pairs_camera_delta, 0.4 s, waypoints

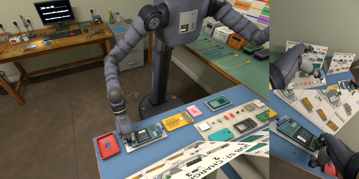R -25 230 716, 5 73 68, 37 62 -69, 29, tips 16 16 107, 16 77 107, 7 43 74, -10 40 66, -22 39 60. L 579 -131 503, -71 69 13, -49 -62 61, 96, tips 15 12 123, 21 -106 124, 4 -106 125, -13 -107 122, -28 -104 102. Base. Camera 680, -5 -72 -69

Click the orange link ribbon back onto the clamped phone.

R: position x=-1 y=-14 z=-12 rotation rx=-7.7 ry=+2.5 rz=-2.0 grip=+1 thumb thumb_x=+0 thumb_y=-1 thumb_z=+0 index index_x=+0 index_y=+1 index_z=+1 middle middle_x=+0 middle_y=+0 middle_z=-1 ring ring_x=+0 ring_y=+0 ring_z=+0 little little_x=+0 little_y=+0 little_z=+0 | L: position x=+0 y=+1 z=+0 | base forward=+0 left=+0 turn_left=+0.0
